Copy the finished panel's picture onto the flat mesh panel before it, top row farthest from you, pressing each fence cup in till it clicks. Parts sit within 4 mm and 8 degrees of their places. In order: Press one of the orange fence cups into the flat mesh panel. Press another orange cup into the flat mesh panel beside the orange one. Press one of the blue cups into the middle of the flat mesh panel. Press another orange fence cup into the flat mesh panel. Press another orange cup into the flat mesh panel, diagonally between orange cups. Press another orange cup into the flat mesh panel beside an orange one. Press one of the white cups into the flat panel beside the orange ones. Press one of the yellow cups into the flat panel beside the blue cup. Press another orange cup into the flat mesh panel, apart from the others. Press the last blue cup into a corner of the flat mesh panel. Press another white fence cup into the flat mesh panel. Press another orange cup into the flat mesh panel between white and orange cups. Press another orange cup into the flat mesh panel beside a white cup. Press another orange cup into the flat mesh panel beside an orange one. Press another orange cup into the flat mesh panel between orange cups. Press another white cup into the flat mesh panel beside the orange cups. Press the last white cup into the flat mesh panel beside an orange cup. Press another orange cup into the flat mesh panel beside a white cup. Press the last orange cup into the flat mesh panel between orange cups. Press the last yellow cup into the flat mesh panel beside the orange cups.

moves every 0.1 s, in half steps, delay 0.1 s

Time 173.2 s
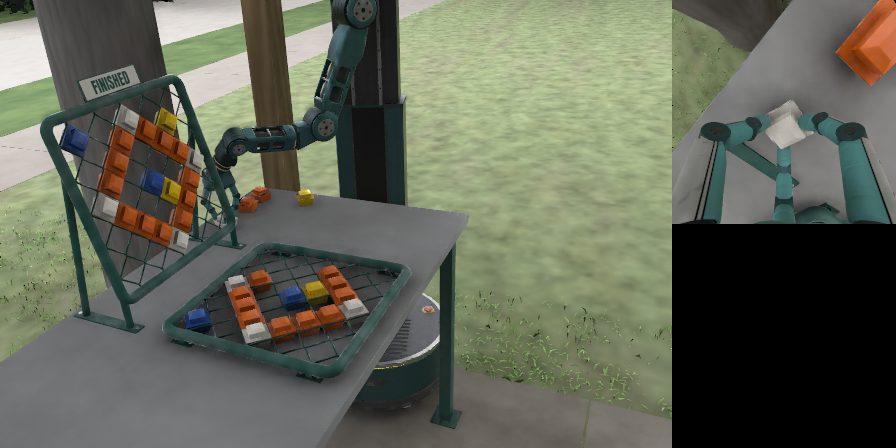C526 R402692671500600500599500483039t500472653i524514652m475514653e479634696

R500502500t500521490i476486486m527485485
R500478500i478487487
R500452500i479488489
R504434499t500517492i483490491m522487488
R512432498500496500500t500519492i481489490m524486487
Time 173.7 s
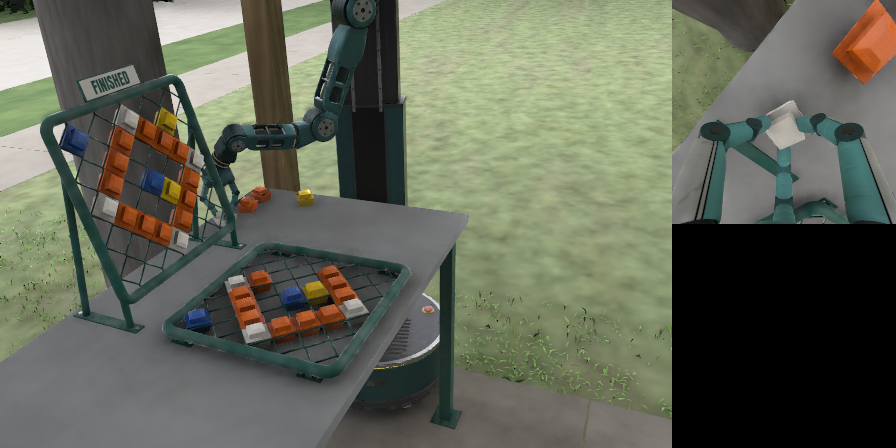C526 R402688671500600500599500483036t500474652i521512651m476514652e479634696

R531450491500492500500t500520491i480488489m525485486
R554472484502486499500m525485486
R579490471502480499500m525485486
R595498461500474500500
R599502451499472498500
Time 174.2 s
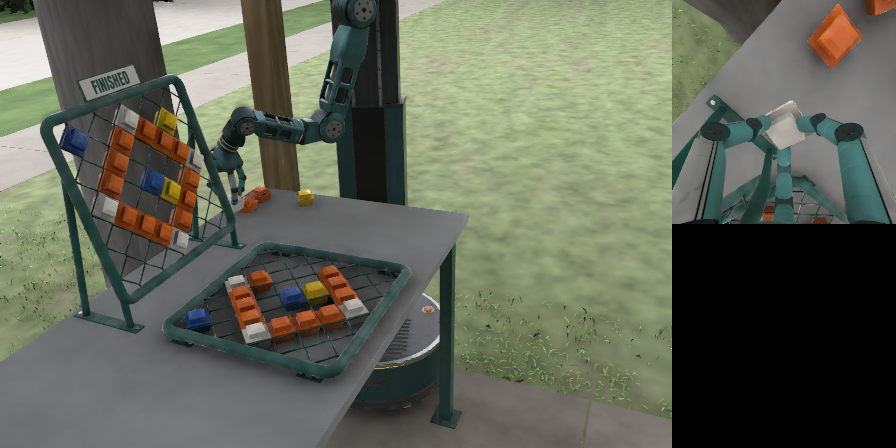C526 R414677666499600500600501495036t500474652i521512651m476514652e489638698

R598502445499472498500
R590500437499472498500m525484486
R587500434499470498500m525484486
R583500427499470498500m525484486
R579502422499470498500m525484486
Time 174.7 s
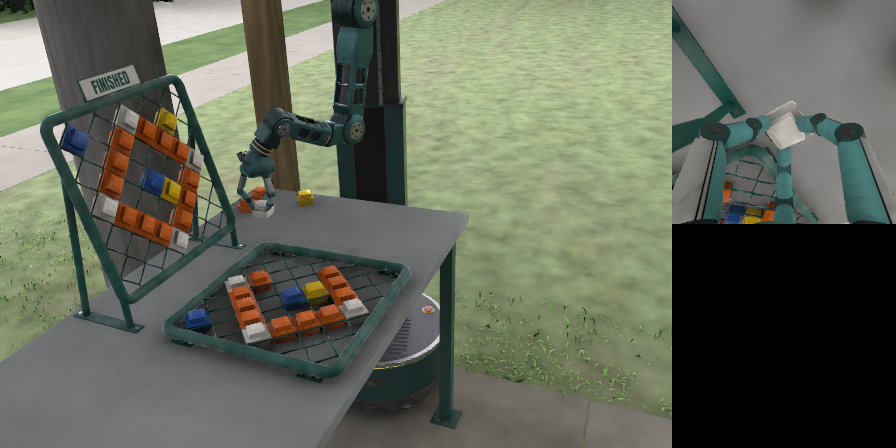C526 R439677651500600500598500521036t500474652i521512651m476514652e500640700

R573502418500470500500m525484486
R570500415500470500500m525484486
R565500412499472498500m525484486
R562500409499472498500i480488490m524483486
R561500407499470498500m524483486
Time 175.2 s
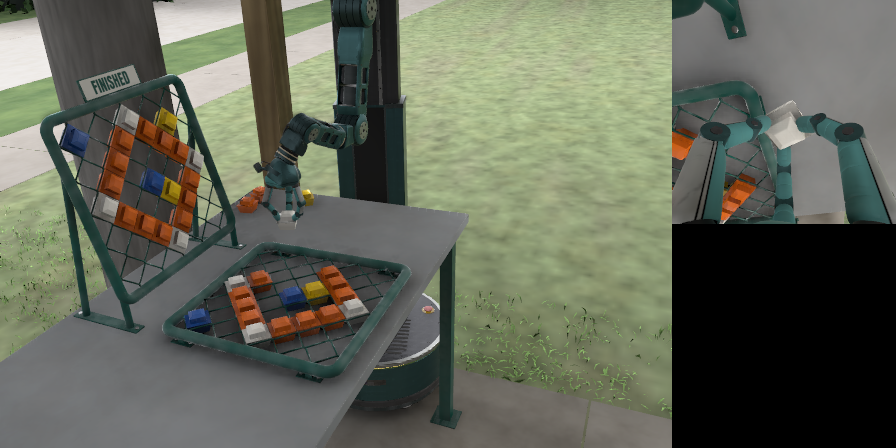C526 R456678631499600501590500544036t500474652i521512651m476514652e501639694

R559500408497470499500m524483486
R559500406497472499500m524483486
R556500405499472498500m524483486
R551498408499472498500m524483486
R545500417498474501500m524483486
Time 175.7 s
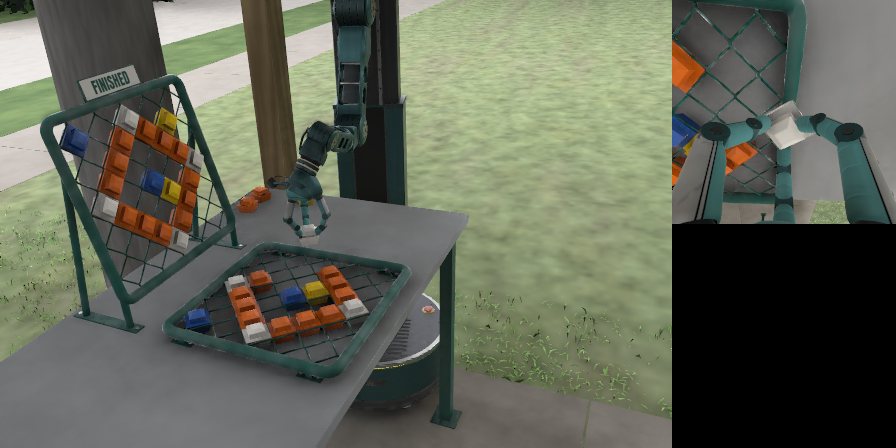C526 R471678607500600501576500565036t500474652i521512651m476514652e501635680

R537504435498480501500m524483486
R527508455500486500500m524483486
R513514476m524482486
R504518492497498499500m524482486
Rm524482486
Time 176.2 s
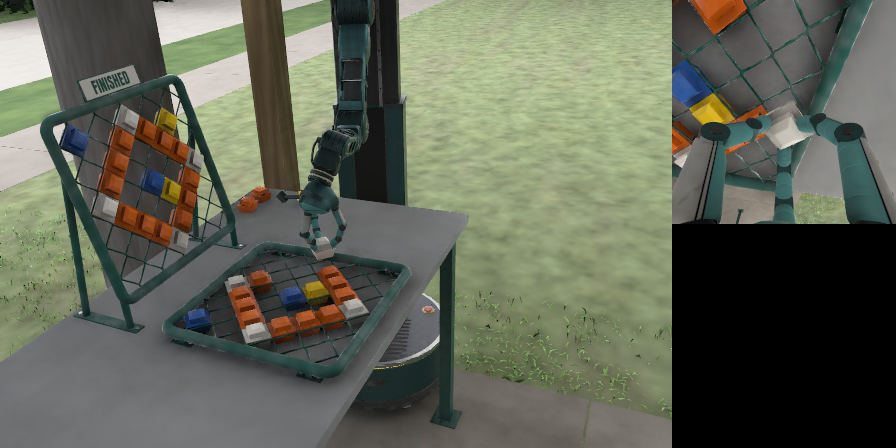C526 R480680591500600501564499577036t500474652i521512651m476514652e502630669

R499506503m524482486
Rm524482486
Rm524482486
R500502500i480489490m524482486
R496520501500506500500m524482485
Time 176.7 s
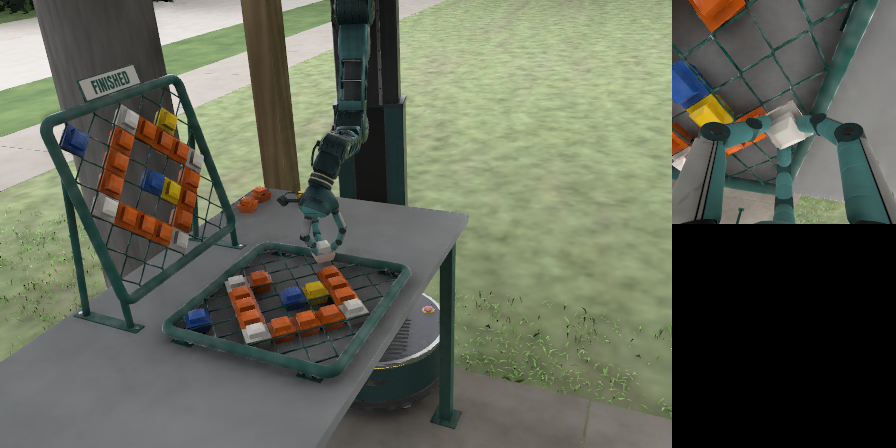C526 R480681592500600500564500577036t500474652i521512651m476514652e502630670

R494538502500512500500m524482485
R494548502500510500500m524482485
R498548501m523482485
R500546500m523481485
R500544500m523481485
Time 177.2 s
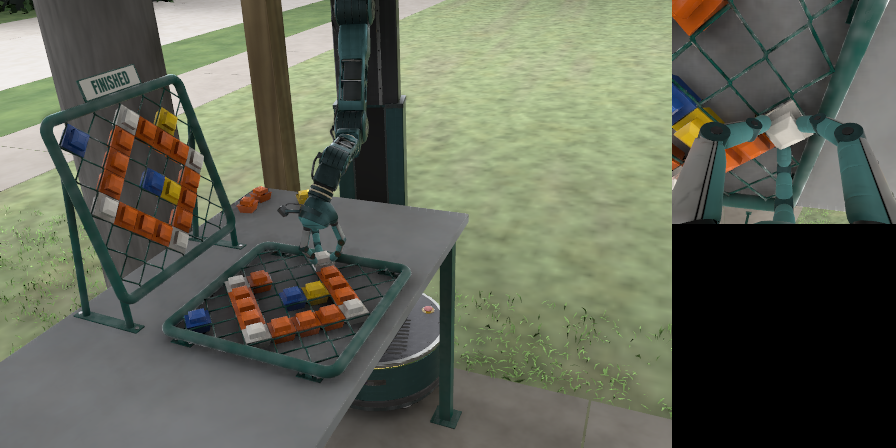C526 R479690592500600500569500573036t500474652i521512651m476514652e502630670

R500534500i481489490m523482486
R500534500t500519492i478487488
R500516500
R500496500
R500492500
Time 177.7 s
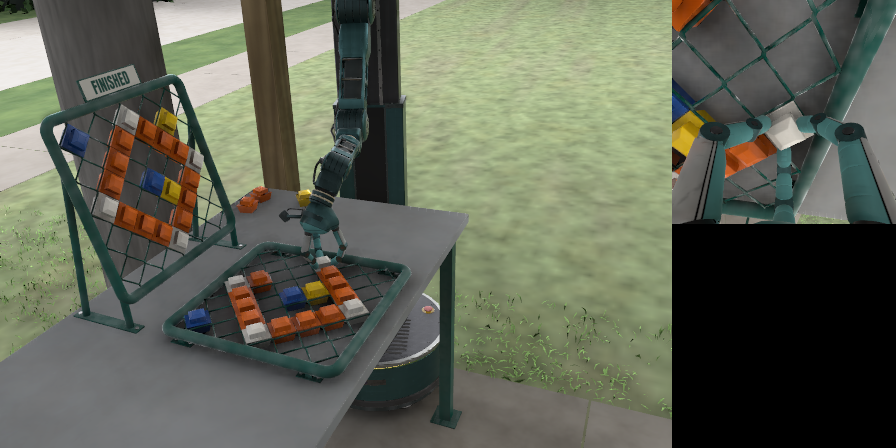C526 R479693592500600498569501573035t500474651i521512650m476514651e502630669

hold
hold
hold
R499496498t500515494i484491492m519489491
Rt500505499i494497498m507496498
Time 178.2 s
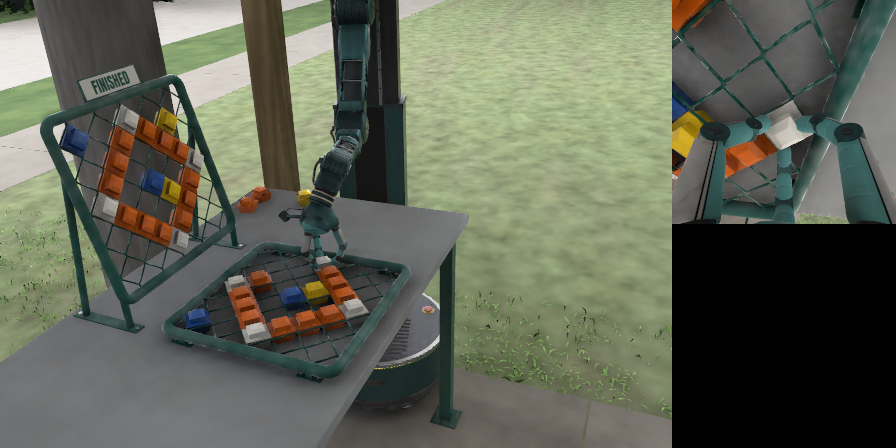C526 R479693592500600500569500573035t500474652i521512651m476514651e502631670

R499492498t500499500i501500500m499500500
R498484501t500499500
R497462503500502500500t500499499i501501499m499501499
R494444513500506500500t500498499i501501499m499500499
R483456542502514499500t500493500i506504500m495503500
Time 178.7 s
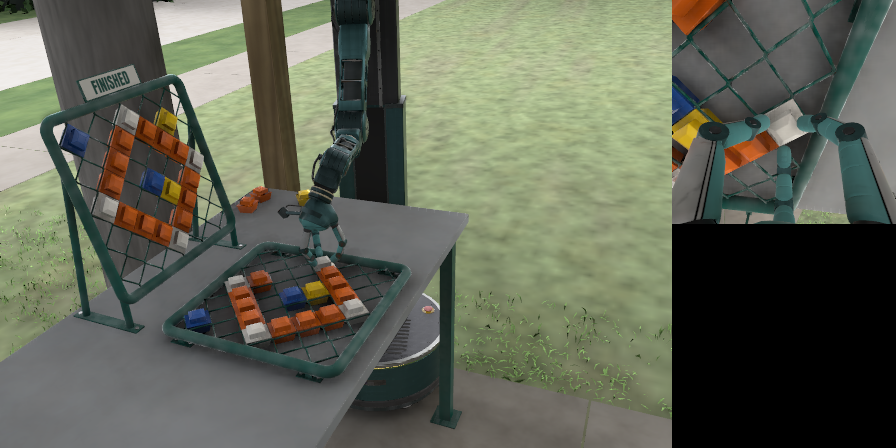C526 R479689592500600500569500572039t500472652i523513651m475515651e502631670

R470476572502524499500t500490501i510506501m492505501
R462494593502532499500
R458498599500534500500t500495501i506504501
R455502604500536500500
R455502602502536499500
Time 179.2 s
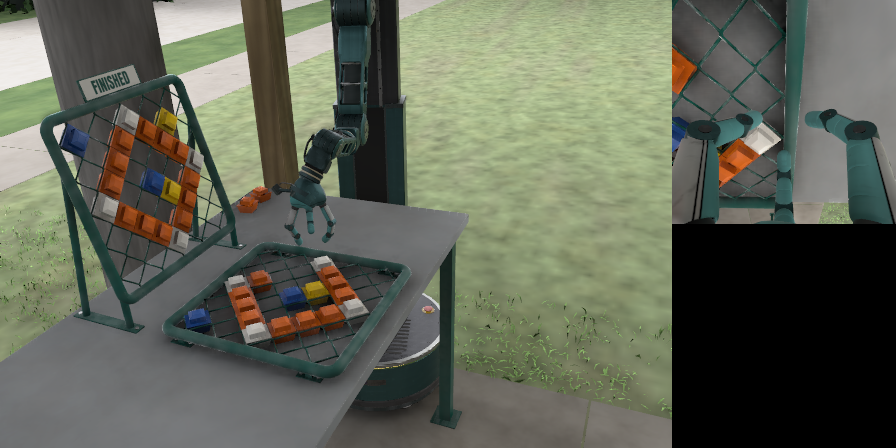C526 R470682612500600499585500553060t500461653i533519652m467519652e502637687

R457502602503536501500
R458500599503536501500
R457500602503536501500
R455500602502536499500
R455502602500536500500
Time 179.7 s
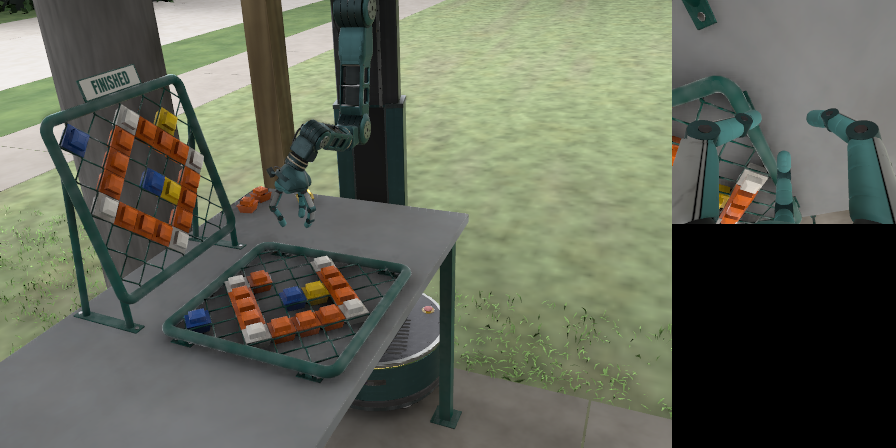C526 R460682636500600500596500526061t500461653i534520652m466519652e504640699

R457500602500536500500
R459500601503536501500
R456500600503534501500
R456500600503534501500
R456500600503536501500
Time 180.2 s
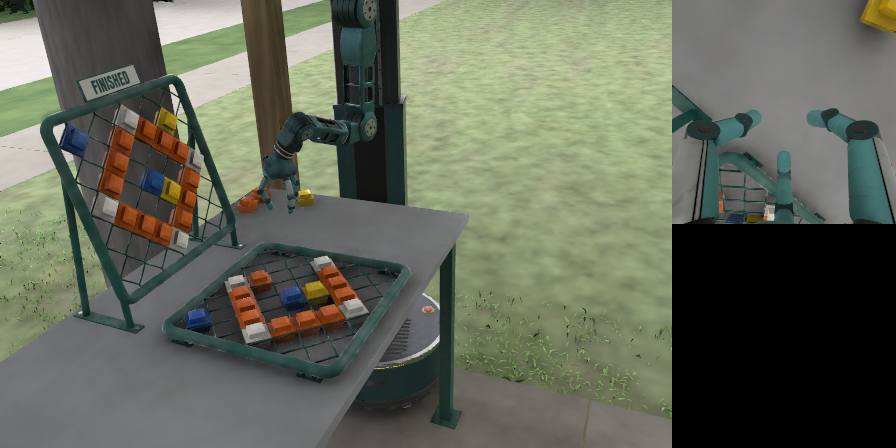C526 R447682665500600499600500491061t500461653i534520652m466519652e509641711

R457500602503536501500
R455500602500536500500
R454500600500536500500
R456500600503536501500
R456500600503534501500
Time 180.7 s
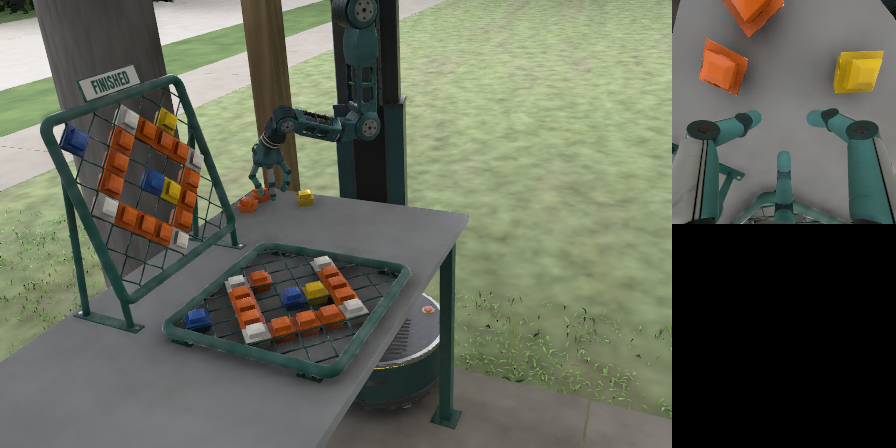C526 R437682689501600499593499462061t500461653i534520652m466519652e510641711

R454500600503534501500
R457500595503534501500
R460500586503530501500
R468504568503524501500
R478508548502518499500
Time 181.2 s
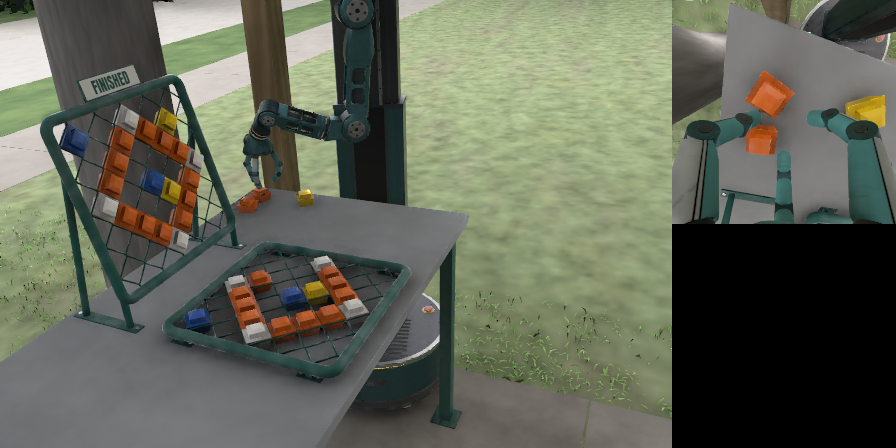C526 R425682716500600500576500435061t500461653i534520652m466519652e501641710

R489512525
R496512508
R500510500501500502500
R500504500
hold
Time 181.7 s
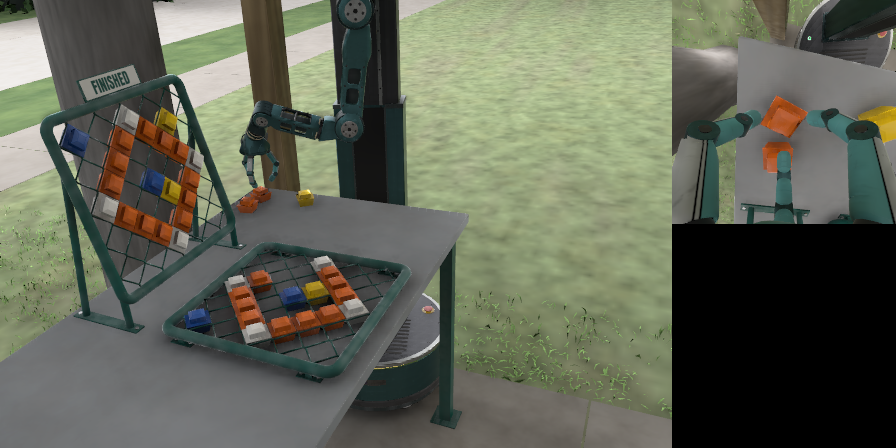C526 R423685721500600500572500430061t500461653i534520652m466519652e500641710

hold
R501522496t500503500i498499501m502499501
R503542490t500509500i493496501m507496501
R504544492t500513500i490494500m510494500
R501528496t500513500i489494500m511494500
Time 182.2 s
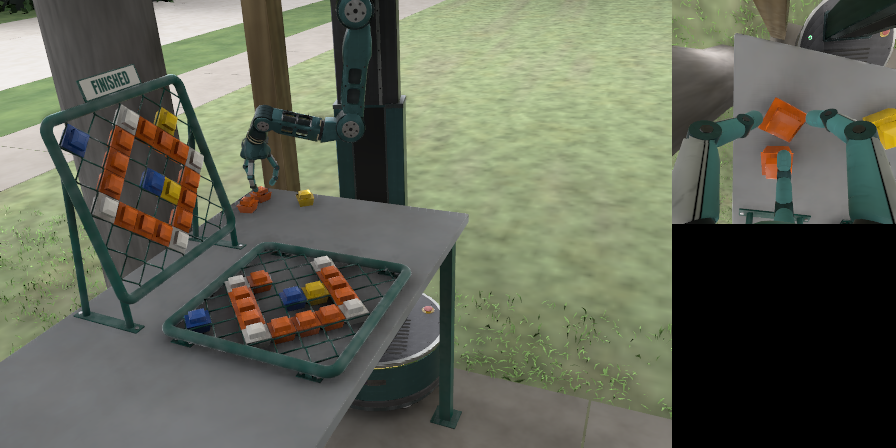C526 R423689720500600500572500430056t500464653i532518653m468518653e501641710

R499512498t500503499i496498499m504498499
Rt500509496i488493495m512493495
R500506500t500517492i478487489m521488489
R500500500t500521490i473484485m526485485
R502478499m526485486
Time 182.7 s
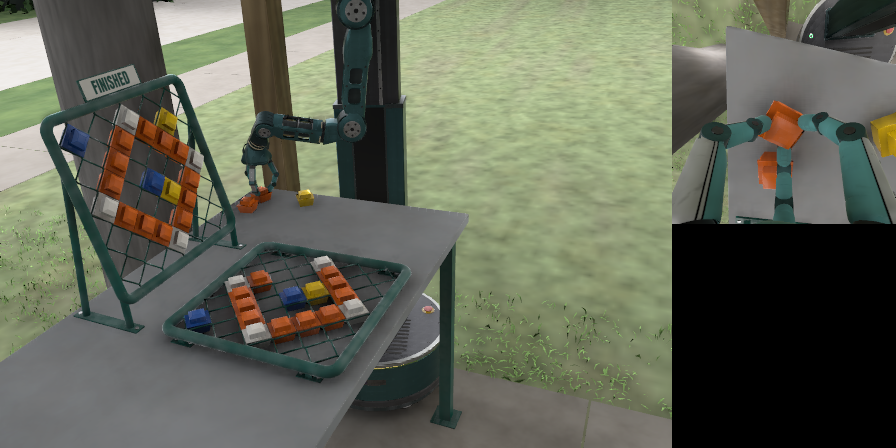C526 R423693720500600500572500430037t500475652i524514652m477514652e502641710

R502450499t500519491
R501432496t500518492
R502432489500498500500
R509452470500492500500
R518474447500486500500
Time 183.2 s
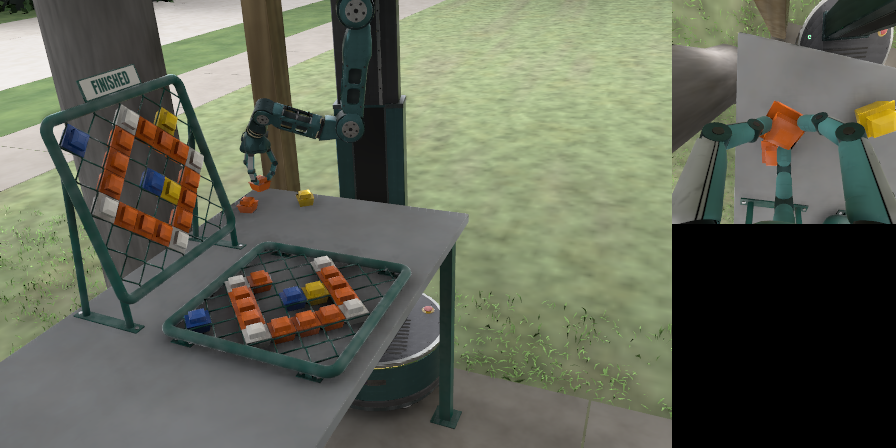C526 R424681719500600500572500431035t500476651i523514652m477513651e500641710

R528490421499480498500
R532496402499476498500
R534500395500474500500
R536500395500474500500
R536500395497474499500
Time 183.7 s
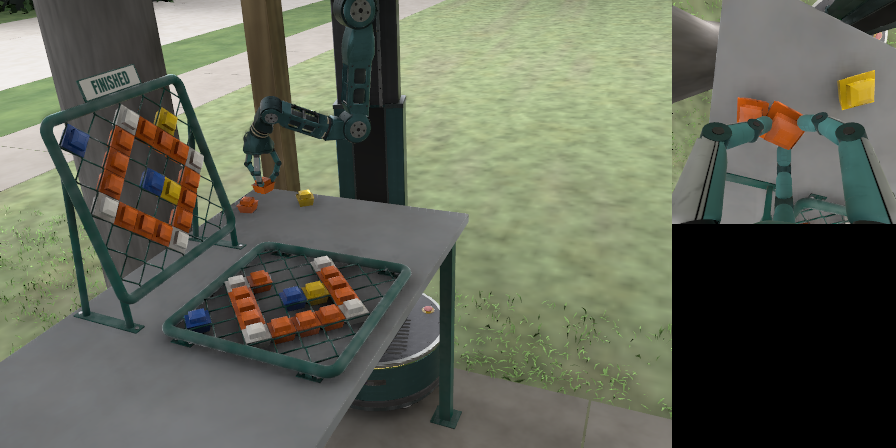C526 R430677698500600501583501445035t500476651i523514652m477513651e504641709

R533500393497474499500
R533500392497474499500
R533500393500474500500
R535502393499474498500
R533500393497476499500
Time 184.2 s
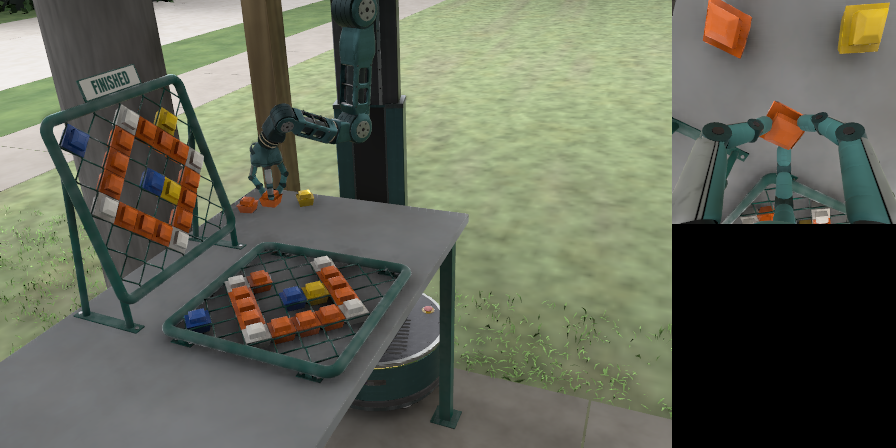C526 R440677668500600501595501468035t500476651i523514652m477513651e502641704

R533500393497474499500
R536500395497474499500
R536500395497474499500
R535500393498474501500
R533500393500474500500
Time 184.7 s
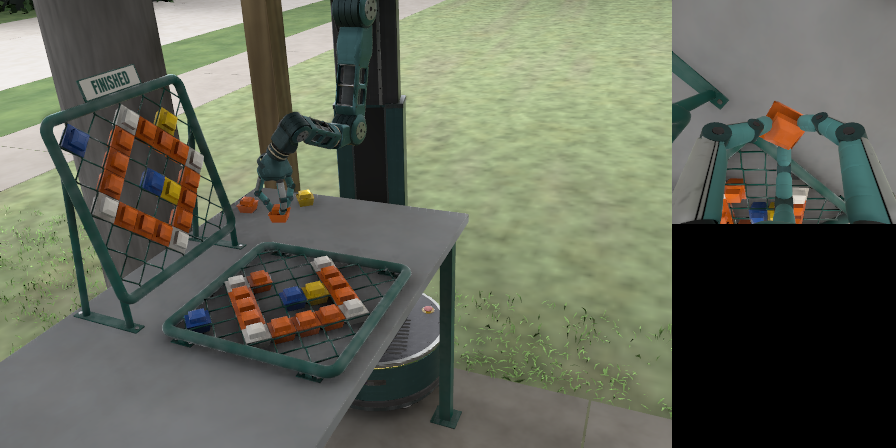C526 R449677643500600500599500488035t500476651i523514652m477513651e499639695

R533498393500474500500
R534498395497474499500
R536500395497474499500
R536500395499474498500
R534498395498476501500
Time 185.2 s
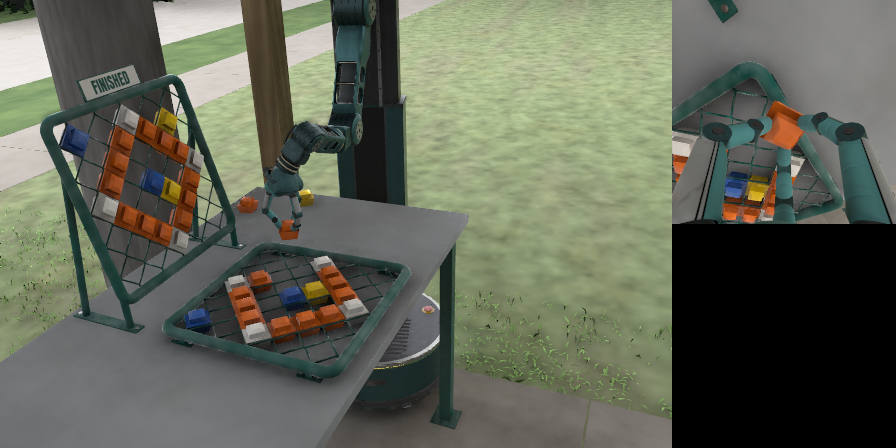C526 R458678615500600501599500512035t500476651i523514652m477513651e497634678

R531498400498476501500
R530500409498478501500
R524504428499482498500
R517510450497488499500
R508514474498494501500
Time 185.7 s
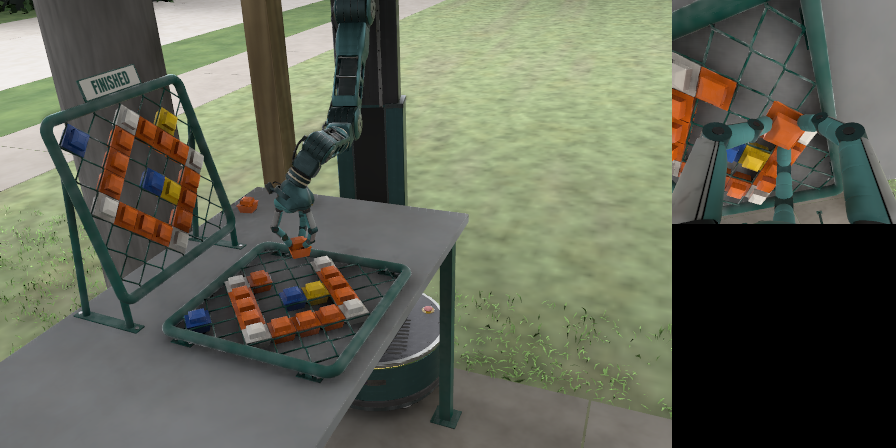C526 R466678590500600501595499532035t500476651i523514652m477513651e497623659

R502518493
R500512500
hold
hold
R498522501
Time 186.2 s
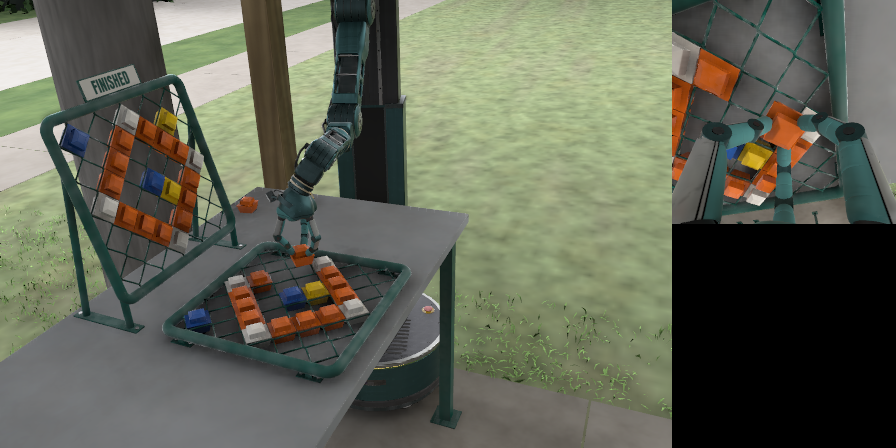C526 R467681588500600500594500534035t500476651i523514652m477513651e497622658

R496542501m526486486
R496552501m526486486
R497548499m526486486
R500546500m526486486
R500544500m526486486
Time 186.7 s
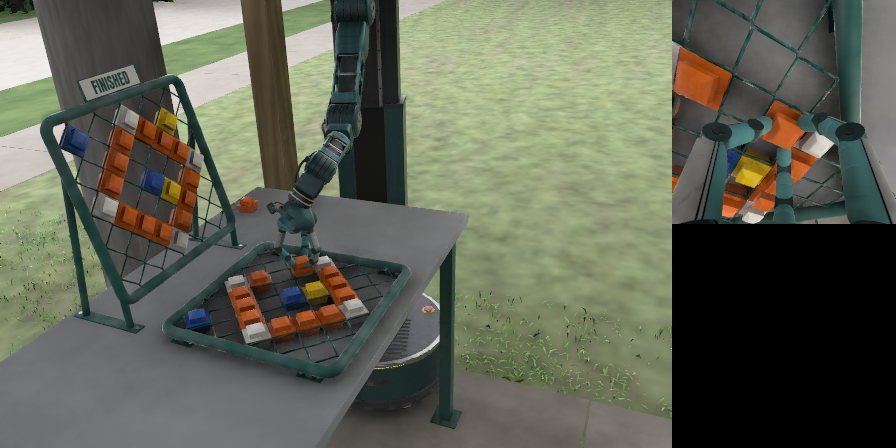C526 R466690588500600500594500534035t500476651i523514652m477513651e497621657

R501536502
R499536503
R499518503
R499498503
R499494503
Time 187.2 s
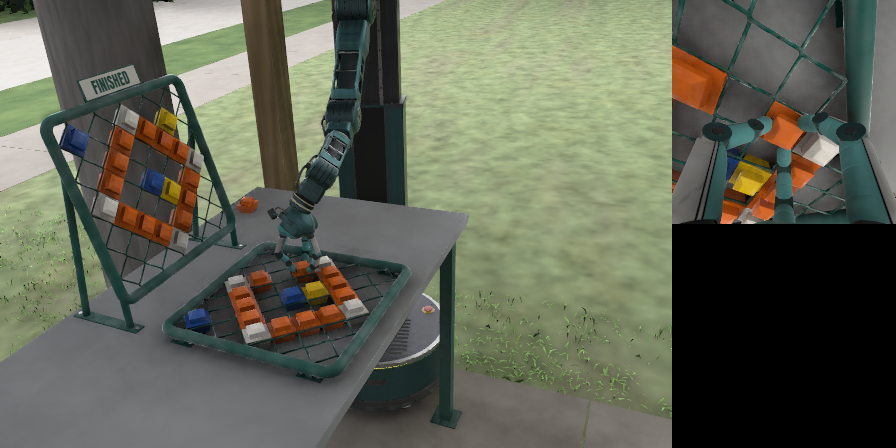C526 R466693588500600499594501534035t500476651i523514651m477513651e497620655

hold
hold
Rt500514494i480488491m520489491
R499498503t500505498i493496497m507496497
R499492503t500499500i501500500m500500499
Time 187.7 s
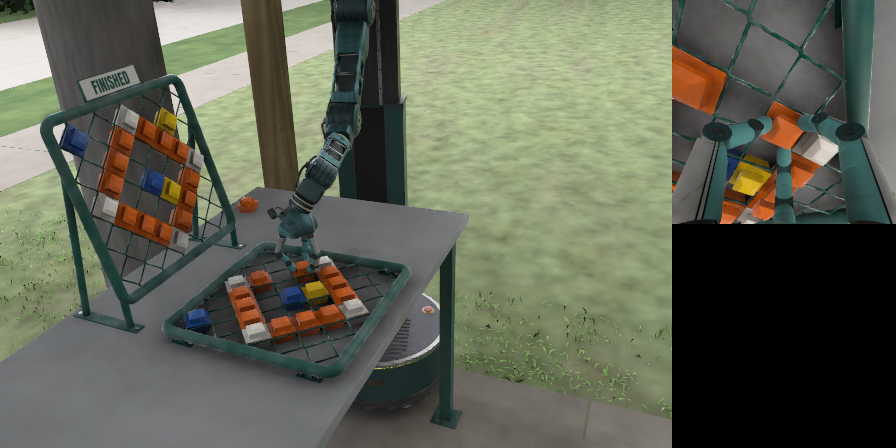C526 R466693588500600500594500534036t500476651i524514652m477513652e497621657

R499484503t500499500i501501500m499500500
R498460505500502500500t500499500i502501500m500500499
R496444514500504500500t500498500i502501500m500500499
R485454537500514500500t500493500i505503500m495503500
R472476560500526500500t500488500i509505500m491505501
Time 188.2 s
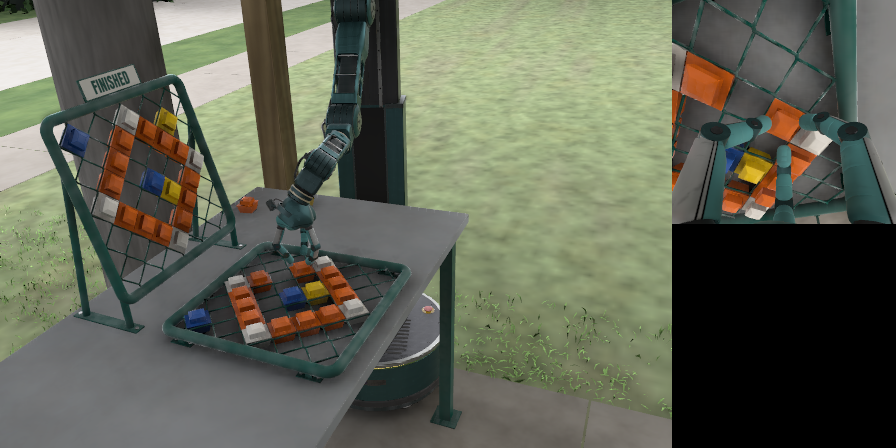C526 R465686589500600500595500532040t500474652i526515652m475514651e497623659

R463492578502534499500t500489501i507504501
R460498586502538499500m495503501
R459500590500538500500
R460502588500538500500t500499500
R460502588502538499500
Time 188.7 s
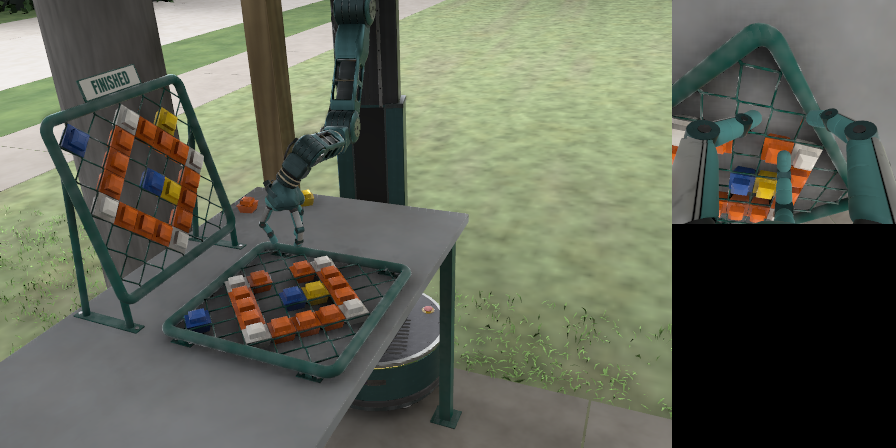C526 R457682608500600499600500504061t500461652i534519653m466519652e496630671

R460500588502538499500
R460500588502538499500
R458500588500538500500
R458500588501538502500
R461500590503538501500
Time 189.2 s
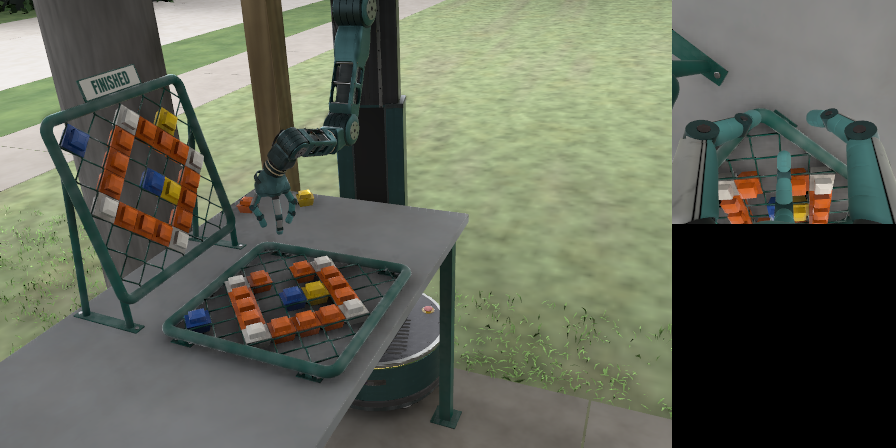C526 R446682631500600499595499470062t500461652i534519653m466520653e494635683

R460500588502538499500
R460500586502538499500
R460502586502538499500
R460500588501536502500
R460500588501536502500
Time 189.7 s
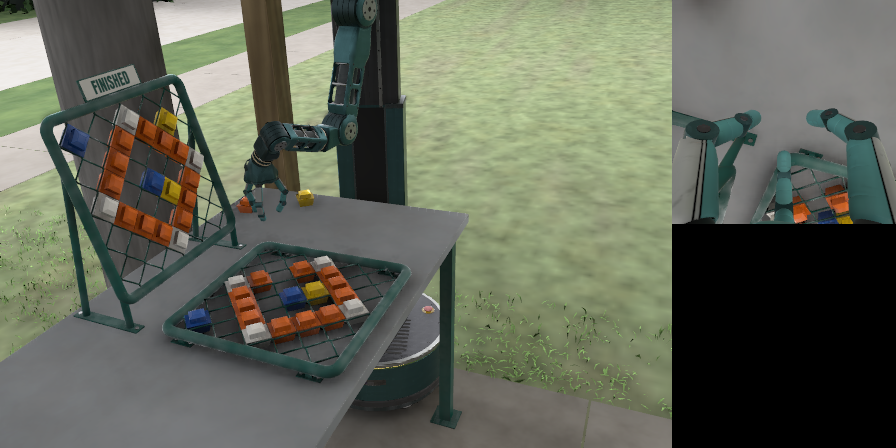C526 R435682656501600500578499437062t500461652i534519653m466520653e492638693

R461500590502538499500
R458500586502538499500
R458500586502538499500
R460500588501538502500
R460500588501538502500
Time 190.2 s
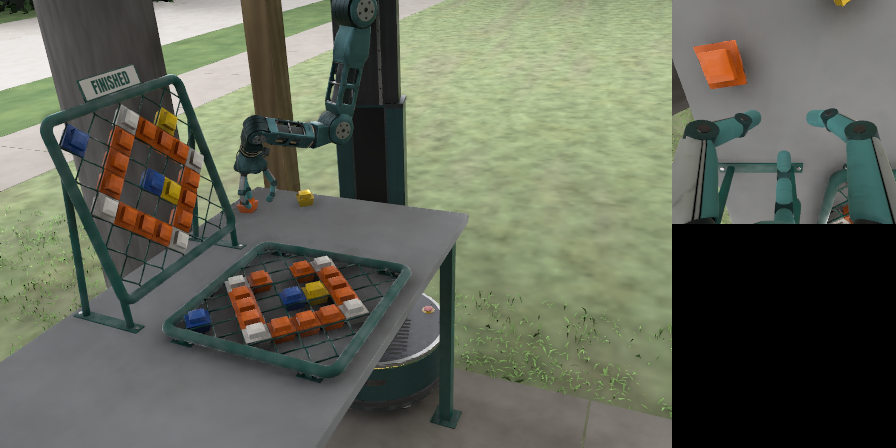C526 R425682677501600500555499416062t500461652i534519653m466520653e489638697

R463500583502534499500
R467500575502532499500
R473504558503526501500
R480508541501518502500
R489510523500510500500
